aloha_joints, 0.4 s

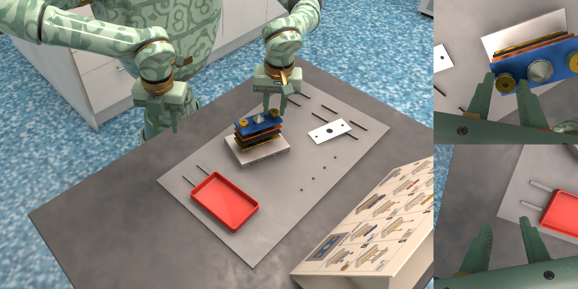R joints 122 42 -123 110 129 -84 128, 447 -211 1051, 0 0 -100, 70 72 0, 36. L joints 76 13 -65 80 116 -134 -112, 519 60 1015, 1 1 -100, -65 -76 -1, 30. Torso joints 370. Base. Camera 1038 -434 1668, -57 35 -74, 54 84 -2
[1.328, 0.228, -1.138, 1.392, 2.024, -2.334, -1.948, 0.27, 2.132, 0.738, -2.140, 1.914, 2.248, -1.467, 2.228, 0.33, 0.370, 0.000, 0.000, 0.000]

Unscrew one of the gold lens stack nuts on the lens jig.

[1.311, 0.223, -1.115, 1.394, 2.015, -2.353, -2.039, 0.18, 2.129, 0.737, -2.140, 1.914, 2.245, -1.465, 2.228, 0.33, 0.371, 0.000, 0.000, 0.000]
